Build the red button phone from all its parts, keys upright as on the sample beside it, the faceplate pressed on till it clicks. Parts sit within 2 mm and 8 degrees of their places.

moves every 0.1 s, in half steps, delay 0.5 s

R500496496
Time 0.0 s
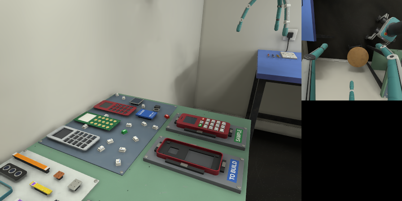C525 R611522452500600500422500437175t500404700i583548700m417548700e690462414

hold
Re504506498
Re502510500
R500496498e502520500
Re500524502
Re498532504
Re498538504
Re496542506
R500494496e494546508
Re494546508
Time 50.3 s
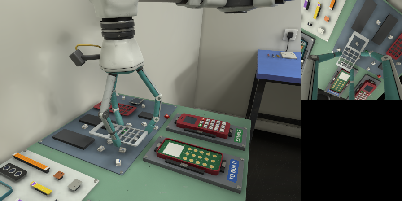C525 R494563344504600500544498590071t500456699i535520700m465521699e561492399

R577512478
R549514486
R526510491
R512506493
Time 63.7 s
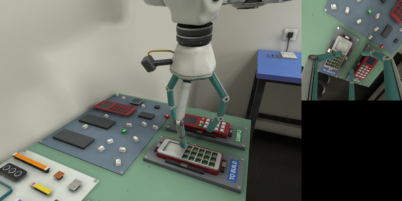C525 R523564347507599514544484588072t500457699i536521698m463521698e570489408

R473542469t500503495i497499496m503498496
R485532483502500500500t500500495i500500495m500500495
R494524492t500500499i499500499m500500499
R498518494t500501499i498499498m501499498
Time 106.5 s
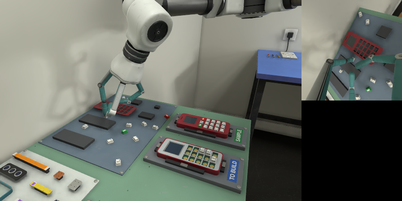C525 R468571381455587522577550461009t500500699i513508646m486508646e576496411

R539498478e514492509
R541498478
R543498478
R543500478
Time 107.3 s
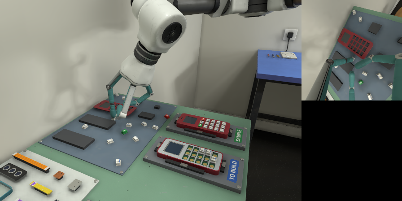C525 R477571376455586522577550461009t500500700i513508646m486508646e579494414

R543500486
R539500480
R535500472
R528498465
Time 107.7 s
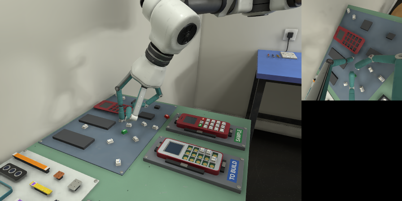C525 R483571374455586522577550461009t500500700i513508646m486508646e583494415

R522498459
R518498455
R516498455
R520498457
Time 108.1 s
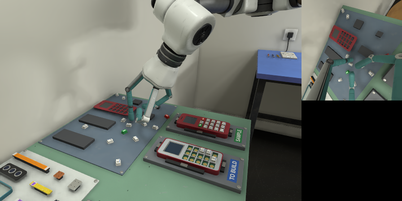C525 R489571372455586522577550461009t500500699i513508646m486508646e585494417

R520498461e488496493
R519498469e492496494
R513498477
R509494486
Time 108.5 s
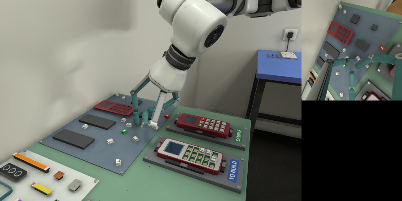C525 R493571365455586522577550461009t500500699i513508646m486508646e583495416

R506488492
R502480496
R500474498
hold
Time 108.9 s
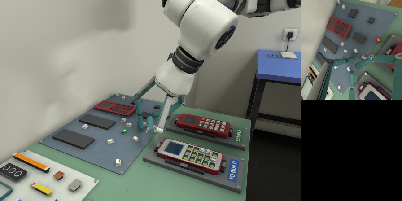C525 R496571361455586522577550461008t500500699i513508646m486508646e581495415

R500486498
hold
hold
hold
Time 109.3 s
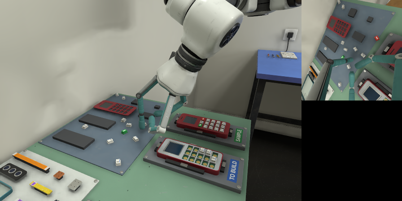C525 R496569360455586522577550461008t500500699i513508646m486508646e581494415

hold
hold
R494486502
R486474511
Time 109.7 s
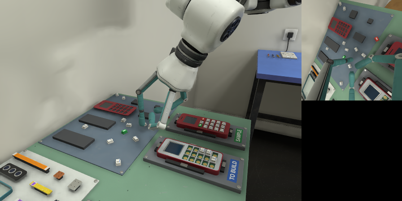C525 R496568360455587522577550461008t500500699i513508646m486508646e581493415

R462468536
R441472559
R427492572
R429510569
R446522551502500500500
R467526532
R485520515
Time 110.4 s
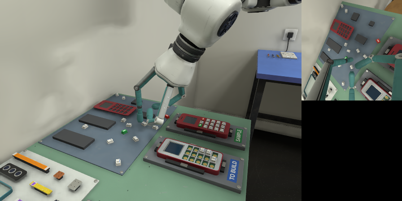C525 R493564363455586522577550461008t500500699i513508646m486508646e582491415

R494510504
hold
hold
hold
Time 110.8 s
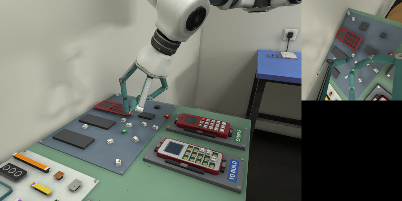C525 R483566373456587522578550461008t500500699i513508646m486508646e582492415

hold
hold
R500508496500498500500e502500502
R500518496
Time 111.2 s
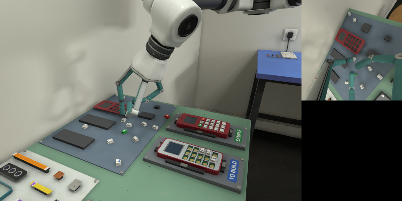C525 R482568375455586523578550462008t500500699i513508646m486508646e582493415

R500522498
R500518498
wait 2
R504500496
R510500494
R518500489
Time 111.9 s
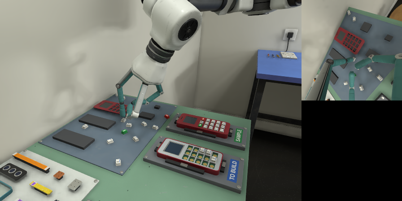C525 R482570375455587522578550462008t500500699i513508646m486508646e582494415

R527498489
R533498486
R537498484
R537498478
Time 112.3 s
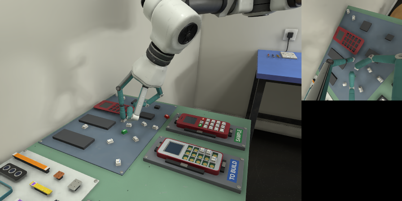C525 R482571375455586522578550462009t500500700i513508646m486508646e582494415

R533500470
R526500463
R520500459
R516498457
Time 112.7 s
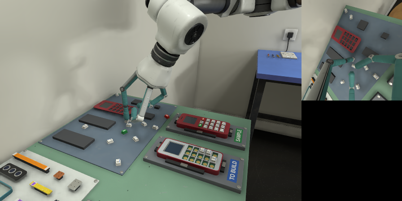C525 R486571373455586522578550462009t500500700i513508646m486508646e584495416

R514498459t500501500
R510498465
R509498474
R505494484e494496496
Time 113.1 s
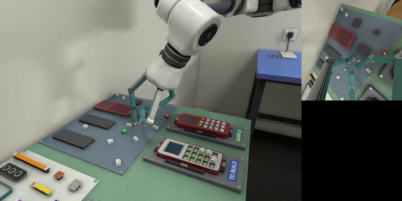C525 R491571369455586522578550462009t500500700i513508646m486508646e584495416

R502488490t500501500e498490500
R500480496e500484502
R500476496
R500478498t500499500
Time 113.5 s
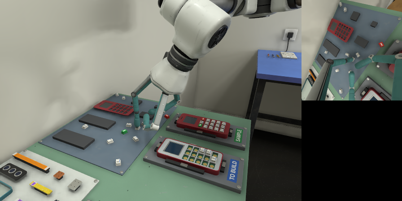C525 R493571364455586522578550462009t500500700i513508646m486508646e582496415

hold
hold
hold
hold
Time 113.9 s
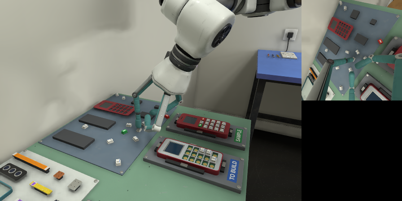C525 R494570362455586522578550462009t500501700i513508646m486508646e581494415

hold
hold
R490488498
R476478499
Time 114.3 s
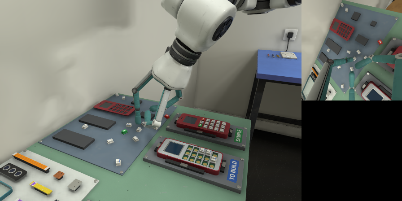C525 R494568362455586522578550462009t500500700i513508646m486508646e581493415

R438470503
R400470507
R362480513
R342494513
R350508513
R372520512
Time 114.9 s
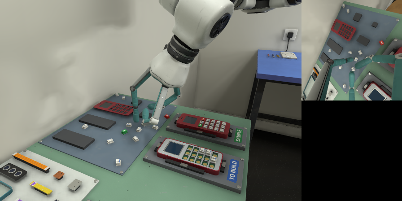C525 R491565363455586522578550462009t500500700i513508646m486508646e580492414

R410524508500502502500
R444524505
R472516501
R488510499500500502500
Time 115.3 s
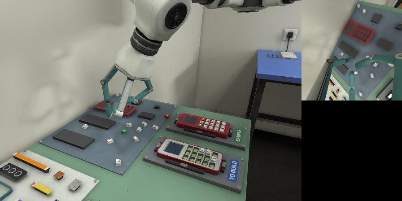C525 R469564365456587522578549462009t500500700i513508646m486508646e568492406

hold
hold
hold
hold
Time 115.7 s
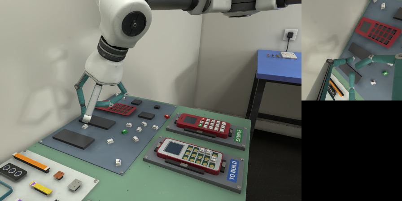C525 R457567367456587522578550461009t500500700i513508646m486508646e562495401

hold
R502508498
R502516496
R502520496
R502516496
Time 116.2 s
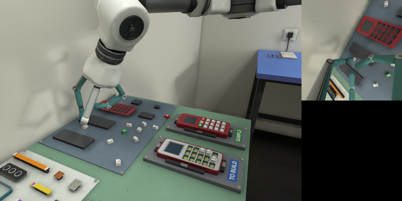C525 R457568367455587522578550461009t500500700i513508646m486508646e562495400

R500510498500498500500
R500504498
R504500496
R510500494
R517500487
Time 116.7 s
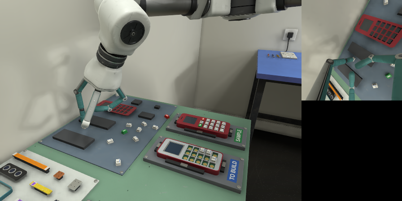C525 R457571366455587522578550461009t500500700i513508646m486508646e562497400

R527500485t500501500
R535500480
R541500478e513494513
R543500478
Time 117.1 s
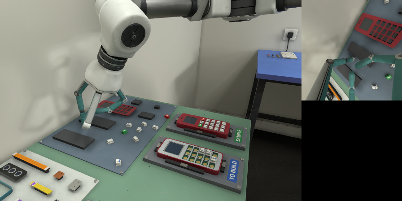C525 R458571366455587522578550462009t500499700i513508646m486508646e563497401

R543500476t500502499
R539500472
R533500470
R525500473
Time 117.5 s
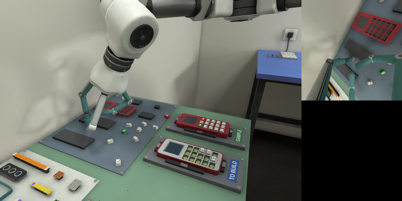C525 R463571363455586522578550462009t500499700i513508646m486508646e565497402

R517498479t500502500
R509494486
R504488492
R500480496
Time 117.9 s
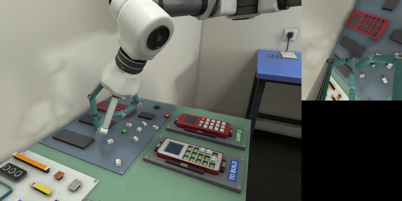C525 R468571360455586522578550462008t500500699i513508646m486508646e566496404

R500474496t500499500
R500478498
hold
Rt500499500
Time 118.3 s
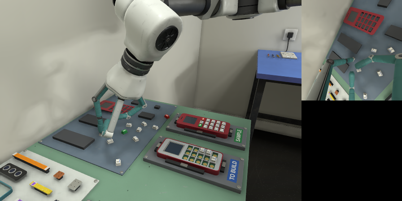C525 R470571358455587522578550462010t500502700i513508646m486508646e566496404

hold
hold
hold
hold
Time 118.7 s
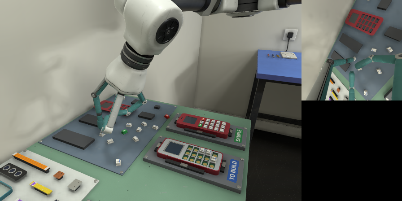C525 R470568358455587522578550462009t500501700i513508646m486508646e566494404

R500490506
R503480518
R506472550
R512472582
R515476613
R518484635
R519490645
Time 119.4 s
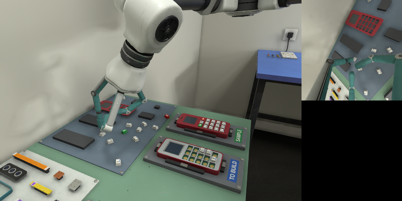C525 R470567359455587522578550462008t500500700i513508646m486508646e566494405

R521498649
R519504649e580502542
R519510647
R518516631
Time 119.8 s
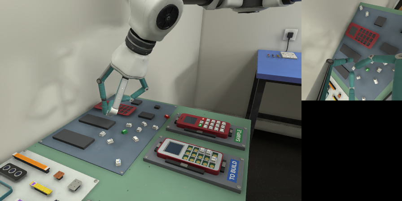C525 R472563374455587522578550462008t500500700i513508646m486508646e576492412

R515520609
R512522576
R506518546
R503512522
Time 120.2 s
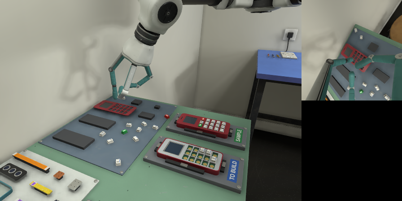C525 R475564397455587522578550462008t500500700i513508646m486508646e588492419

R500506508502502500500
hold
hold
hold
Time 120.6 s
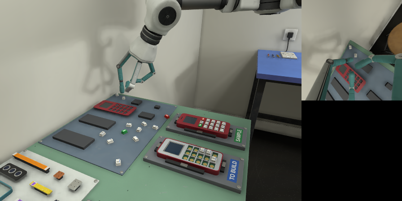C525 R478567412455587521578550462008t500500700i513508646m486508646e595494421

R500498496500500500500
hold
hold
hold
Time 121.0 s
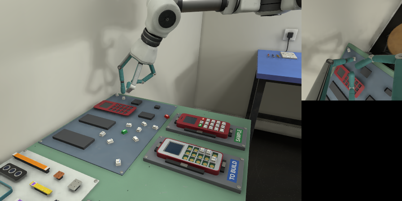C525 R478568413455587522578550462008t500500700i513508646m486508646e595494421

R500508498
R500518498
R500522498
R500516498
R500508498
hold
R504500496
R508500494
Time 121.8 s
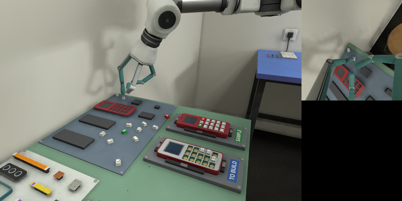C525 R478570413455587522578550461008t500500700i513508646m486508646e595496421

R518500491
R528500491
R538498490t500501500
R542498494
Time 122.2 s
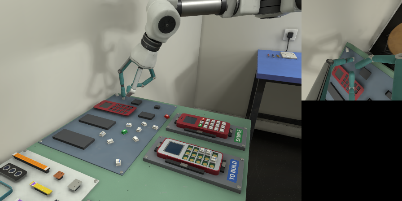C525 R478571413455587522578550462009t500500700i513508646m486508646e595496421

R546498496
R546500498
R546500494
R543500488
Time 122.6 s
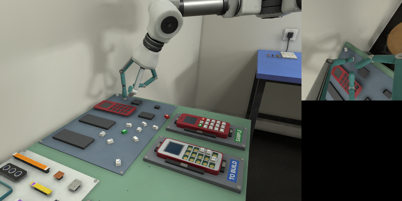C525 R480571412455587522578550462009t500499700i513508646m486508646e598496422

R541498482
R539496478
R539496474e528494507
R537498472e526494507
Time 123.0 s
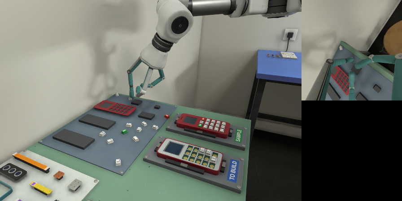C525 R487571412455586522577550462009t500500700i513508646m486508646e604496424

R535498472e522494505
R533498476
R527498481
R521496487
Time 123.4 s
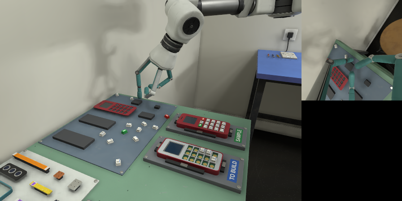C525 R494571410455587522577550462009t500500700i513508646m486508646e609496425

R514492491
R506488496
R502480496
R500474496
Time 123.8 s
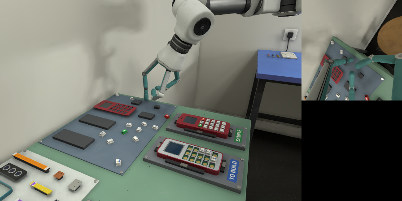C525 R500571406455586522577550462009t500500700i513508646m486508646e612495426

R500478496
hold
hold
hold
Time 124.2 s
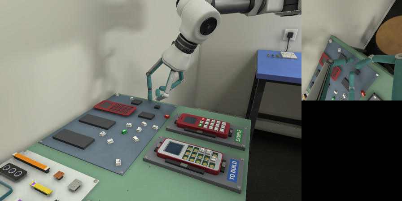C525 R501570405455587522578550461009t500500700i513508646m486508646e613494426

hold
hold
hold
R492486500
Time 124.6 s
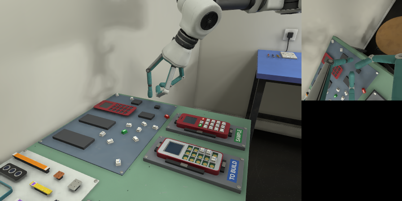C525 R501568405455587522578550462009t500500700i513508646m486508646e614493426

R480476507
R449468522502500504500
R418470540502500506500
R388482555505500512500e441502487
R373494564507500514500
R379508560509500516500
R396518551509500514500
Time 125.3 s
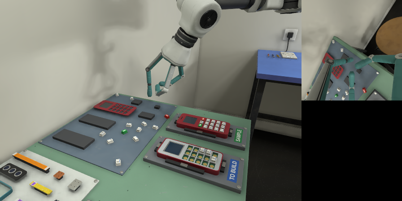C525 R500566405455587522578550462009t500500700i513508646m486508646e612492426

R428524535507500512500
R455526520
R478518509
R490508502
